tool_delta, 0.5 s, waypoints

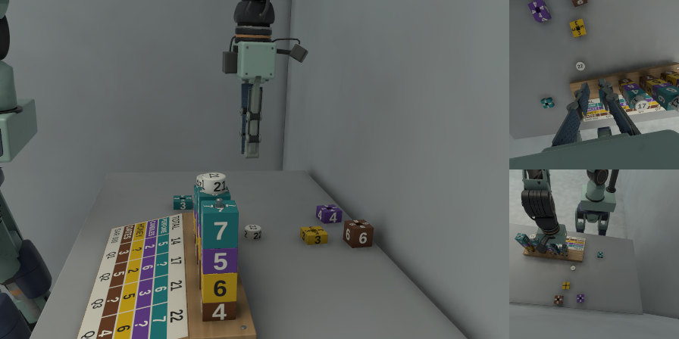R -2 189 833, 0 100 0, 24 0 -97, 23. Base. Camera 1197, 1 27 96, 100 -4 0

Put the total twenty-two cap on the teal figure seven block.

R525452616500501507524 B500500500
